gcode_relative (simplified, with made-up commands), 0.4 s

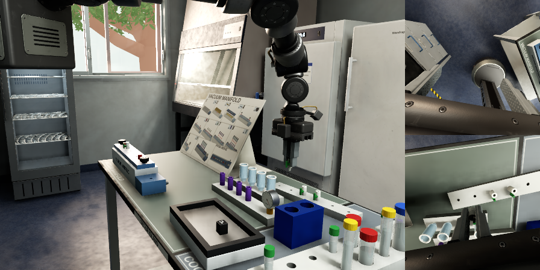R 423 -659 106, 0 0 -100, -63 -78 0, 12. L 503 384 452, 0 0 -100, 0 -100 0, 110. Base. Camera -502 -669 362, 94 28 -20, 29 -96 0

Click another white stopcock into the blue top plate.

T1 G91 G1 X10.8 Y75.4 Z42.3 A-0.1 B-0.1 C-0.9 S6.9
